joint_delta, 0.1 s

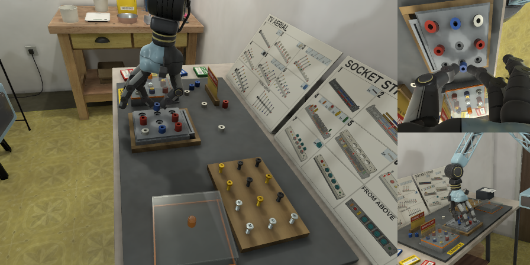R joints -10 44 43 114 -36 41 -100, 456 415 91, -12 2 -99, -99 9 12, 15, tips 0 -22 175, 30 94 176, 0 17 178, -30 95 176. Torso joints 567. Camera 434 -233 483, 19 77 -61, 98 -18 7

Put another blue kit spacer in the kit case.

R499503497499498498500485t500506498i500500500m500493497r500500500
